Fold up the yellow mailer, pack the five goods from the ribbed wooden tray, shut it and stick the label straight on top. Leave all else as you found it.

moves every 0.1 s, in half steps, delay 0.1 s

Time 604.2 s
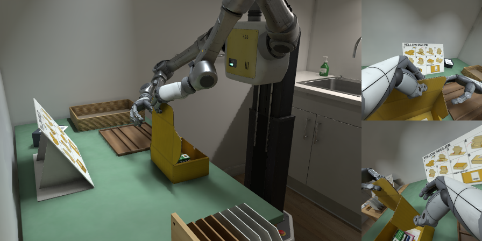C519 R461606557550543425418495443056t513515634i524586635m506586635r488587632e471577694 L476582527466574558590506544000t517458633i524445635m507445634r489446631e556473494

Lt505463479
Lt505463479
L503498501500500500500t505463479
Lt505463479
Lt505463479
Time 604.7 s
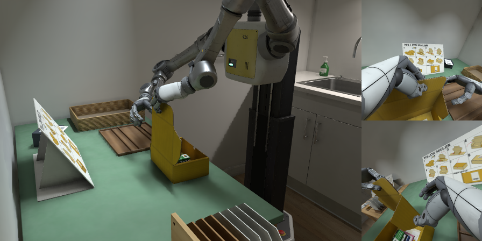C519 R461606557550543425418495443056t513515634i524586635m506586635r488587632e471577695 L476582527466574559590507544000t517458633i524445635m507445634r489446631e556473494

Lt505463479
Lt505463479
Lt503476490i498514494m499507497r500503499
Lt500496499i500502499m500501500r500501500
Lt500501500i499500500m500499500r500499500
Li498499500
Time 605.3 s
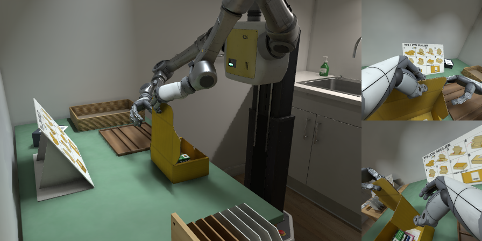C519 R461606556550543425418495443056t513515634i524586635m506586635r488587632e471577695 L476582527466574559590507544000t517460634i525445635m507445635r488445631e556473494

Li499499500m500499499r500499499
Lt500500499r500499500
Lt500503499i500496499m500496499r500496500
Lt499507500i500488500m500490501r500490500
Lt498510501i500486500m500487501r500487500
Lt498511501i501487500m500487501r500486501
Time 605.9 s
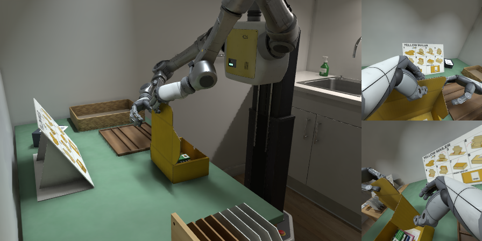C519 R461606557550543425418495443056t513515634i524586635m506586635r488587632e471577695 L476582527466574559590506544009t516464633i524438635m507439634r488439631e556473494

Lt498511501i501490501m500489501r500488501
Lt498511500i501490500m500489500r500488500
Li500492500m500491500r500491500
hold
Lt500501500
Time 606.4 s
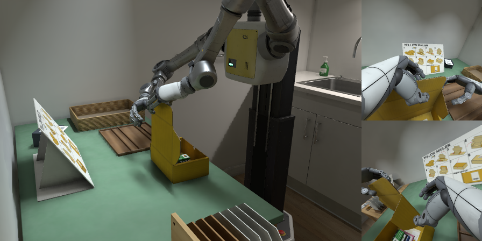C519 R461606557550543425418495443056t513515634i524586635m506586635r488587632e471577695 L476582527466574559590506544045t513481634i525419635m507419635r488419631e556473494

hold
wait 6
L509500490
L525504462504500500500
R503480503503502501500 L539504437507500501500
R503438512509510505500 L544498426508500503500
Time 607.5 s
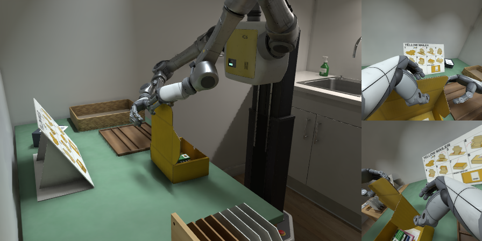C519 R460606557550543425418495443056t513515634i524586635m506586635r488587632e471577695 L478583523466573559590506544048t513482634i525418635m507417635r488417631e560474490

R500404522512518508500 L543492424510500504500
R500390526512520508500 L541490425510500504500e625568430
R500408522511516506500 L538490429509500505500e625574441
R501450513 L534494435509500505500e611574455
R500486504 L531498442509500505500e594580466
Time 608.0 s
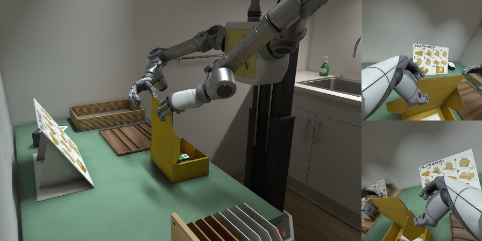C519 R460584562536552423411495455056t513515634i524586635m506586635r488587632e462557700 L489581503464567565590505544048t513482634i525418635m507417635r488417631e591488473

L525498445507498506500e589582475
L523498450506498504500e563564485
L523500461506498504500e528528495
L520500470508500503500e506504500
L518500469508502503500e496500500
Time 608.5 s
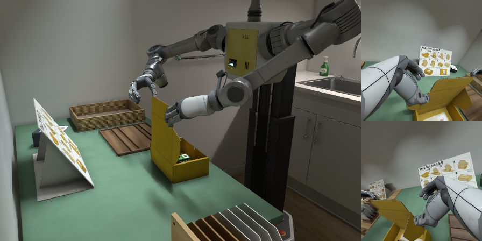C519 R460583562536553423411495455056t513515634i524586635m506586635r488587632e462555700 L496581488462562568589505545048t513482634i525418635m507417635r488417631e611504468

L508512462509504505500
L489538451511508506500
L467560446516512507500e411564488
L452572455516516507500e398584494
L446576463515516505500e393598502
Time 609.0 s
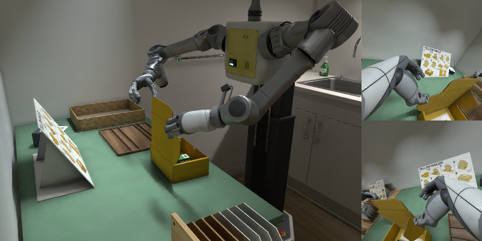C519 R460583562536553423411495455056t513515634i524586635m506586635r488587632e462555700 L495588476464553577592505539048t513482634i525418635m507417635r488417631e601510467

Re499500498 L443574467515516505500e394616515
L456558477511512506500
L477528492
hold
hold
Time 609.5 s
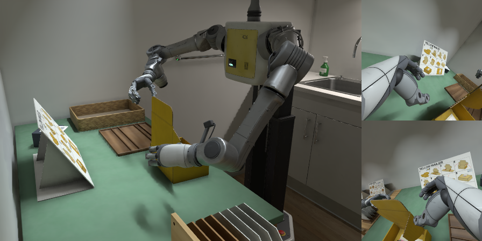C519 R459583562536553423411495455056t513515634i524586635m506586635r488587632e462555700 L483605468473543586596505527048t513482634i525418635m507417635r488417631e578533469

hold
hold
hold
R499498503 L498500501
R499496503
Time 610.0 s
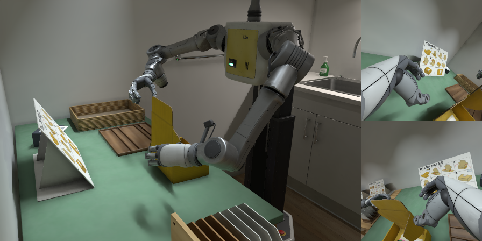C519 R459583562536553423411495455056t513515634i524586635m506586635r488587632e462555700 L483605468472543586596506528048t513482634i525418635m507417635r488417631e579533469

hold
hold
hold
R507498474505502496500t501503500i500497500m500497500r500497500 L499498507
R511496446510502492500t501505500i500495500m500495500r500495500e469478433 L498498512502500499500
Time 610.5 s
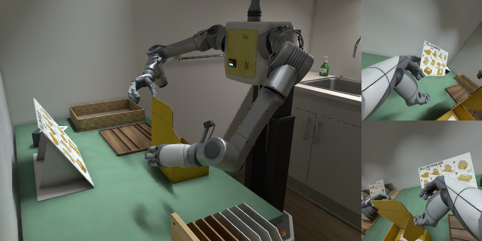C519 R459583561536553423411496455055t513515634i524586635m506586635r488587632e462554700 L483605468472543586596506528048t513482634i525418635m507417635r488417631e578533469

R518496439512500497500t501505500m500495500r500495500e466470421 L499500509
R524494443514500503500t501504500i500495500m500495500r500495500e469466422 L499500509499498498500
R528492446516500507500t501504500i500496500m500495500r500495500 L501496513499498498500
R529490449516500508500t501504500i500496500m500495500r500494500 L502494514
R526492453514500507500t501504500i500496500m500495500r500494500 L499496513
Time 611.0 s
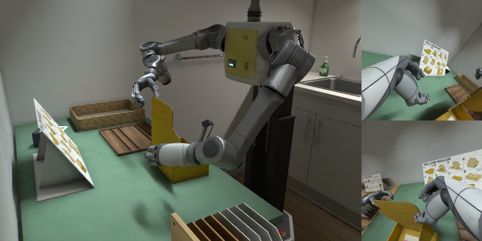C519 R465582545536562430411501455040t514522634i524578635m506578635r488578632e454547681 L482605471472543586596504529048t513482634i525418635m507417635r488417631e579532469

R525494455511500506500t501504500i500496500m500495500r500494500 L499498513502500499500
R522498459508502503500t501504500i500496500m500495500r500494500e493484436 L498500512501500497500
R521498461505500502500t501504500i500496500m500495500r500494500 L498498512
R520498464505500502500t501504500i500496500m500495500r500494500 L499498513
R521498466504500505500t501504500i500496500m500495500r500494500 L499498513
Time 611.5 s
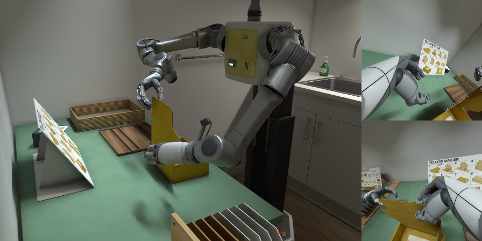C519 R471582533533569436411502455027t515528634i524572635m506570635r488568632e452543663 L481606473472543586596503529048t513482634i525418635m507417635r488417631e579531469

R521498466503500503500t501504500i500496500m500495500r500494500 L501498513501498497500
R520498464505500502500t501504500i500496500m500495500r500494500 L501498513
R520498464t501504500i500496500m500495500r500494500e504488447 L499498513
R520500464503500503500t501504500i500495500m500495500r500494500e506492450 L499498513
R518498465503500503500t501504500i500495500m500495500e508492449 L499498513
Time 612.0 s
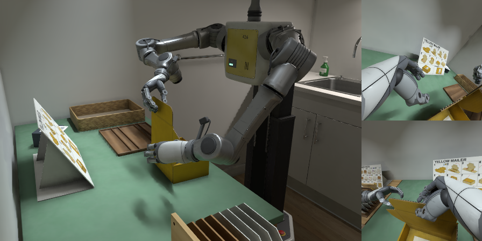C519 R476582522532573439411501455013t516534634i524565635m506562635r488559632e453541649 L481606476472542586595502530048t513482634i525418635m507417635r488417631e580531468

R520498468503500503500t501504500i500495500m500495500e509496453 L499498513499500498500
R512498482t501504500i500495500m500496500 L501498513
R505498496t501504500i500495500m500497500 L501498513502498499500
R501498504500502500500t500499500i500495500 L499498513
Rt501515495i499493497m500496498r500496499 L499498513
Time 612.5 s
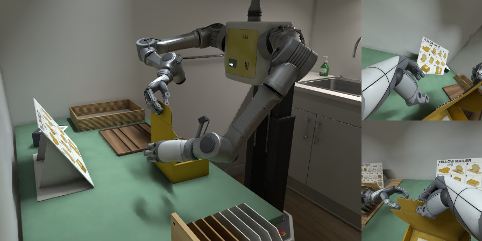C519 R479583516530574440411501455002t517539634i525557636m506556636r488556632e454540640 L481606479472542586595500531048t513482634i525418635m507417635r488417631e580530468

R501498502500500500500t503530486i497486492m500491494 L500498511499500498500
Rt505540478i496481488m499488492r501493497 L500498511
Rt505538479r501492496
Rt504537480i497481490m499487493
Rt504537480
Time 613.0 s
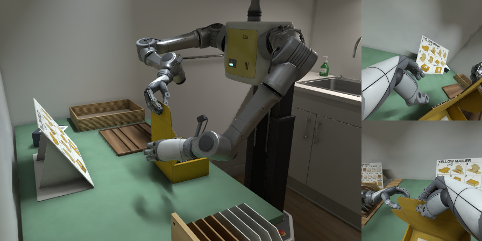C519 R479583516530575441411501455000t517542633i524555634m505555635r489555631e454540640 L480606480472542586595500531048t513482634i525418635m507417635r488417631e580530468

R501496504t504537480
Rt504537480r500494497
Rt504537480
R502496506t504537480 L502496506
R503494507t504537480
Rt504537480
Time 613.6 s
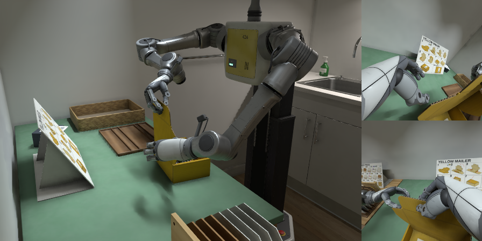C519 R479582516530574440410501455000t517542633i523556634m505554635r489553631e454540640 L480606481472542586595500531048t513482634i525418635m507417635r488417631e580530468

Rt504537480
Rt503537480
Rt503537480
R504498505t503537480
R509498507498500505500t503537480
R515500509497500508500t503537480
R515504509496500506500t503536480
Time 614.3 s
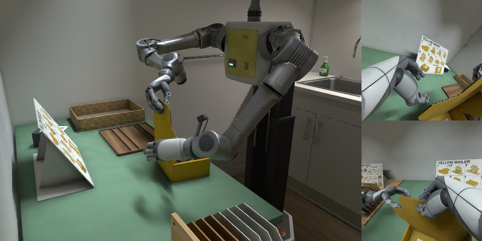C519 R480582517528574440410498455000t517542633i523556634m505554635r489553631e454541641 L480606481472542586595500531048t513482634i525418635m507417635r488417631e580530468

R512508508498500505500t503536480
R507512506t502536480
R501514504t502536481
Rt502536481
Rt502536481
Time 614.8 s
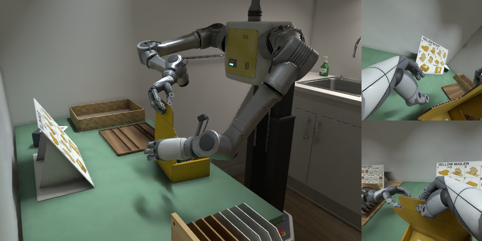C519 R482583518526574438411494455000t517542633i523556634m505554635r489553631e455544641 L480606481472542586595500531048t513482634i525418635m507417635r488417631e580530468

Rt502536481
Rt502536481
Rt502536481 L512496508499502503500
Rt501536481 L534496521499506507500
Rt501536481 L549496530497508508500
Rt501536481 L552496537496506506500
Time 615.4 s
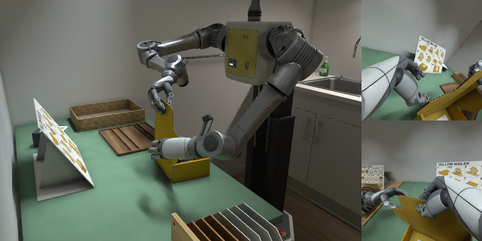C519 R482583518526574438411494455000t517542633i523556634m505554635r489553631e455544641 L485606483473542586596503528048t513481634i525418635m507417635r488417631e583529468

Rt501536481r500495498 L546498544e534490493
Rt501536481 L533500554501502502500e520492496
Rt501536481 L516500560t499505501e514502498
Rt501536481 L500500565t499506501e506508500
Rt501536481 L494500554t499506501
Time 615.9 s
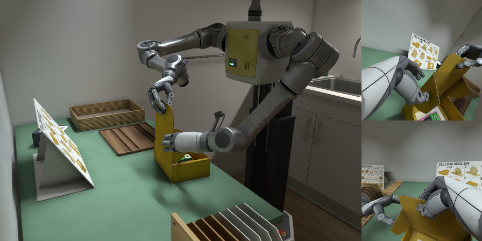C519 R482583518526574438411494455000t517542633i523556634m505554634r489553631e455544641 L494606496474543586596506526045t514479634i525418635m507417635r488417631e593527466

Rt500536481 L495498530t499504501
Rt500536481
Rt500536481 L499498503
Rt500536481 Lt500499500
Rt500536481m501487493 Lt500498499
Rt500536481 L498500505500498500500t501495499i500503500m500503500r500503500
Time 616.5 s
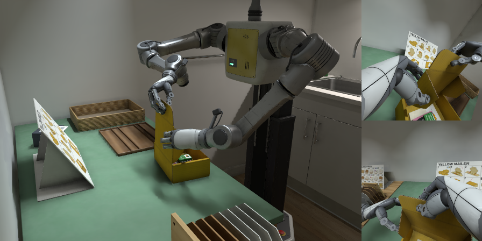C519 R482583518526574438411494455000t517542633i523556634m505554634r489553631e455544641 L493606501474543587596506526051t513484635i525418635m507417635r488417631e593528466

Rt500536481m502487492 L498500512500494500500t501494499i500504500m500505500r500505500
Rt499536481m503486491 L496500517500492500500t501494500i500504500r500505500
Rt499536481 L494500517500492500500t501495500i500504500m500505500r500505500
Rt499536481m501487493 L492498516500494500500t500501500i500504500m500505500r500505500
Rt499536481i497481490m499489494 L493500514500492500500i500504500m500505500r500505500
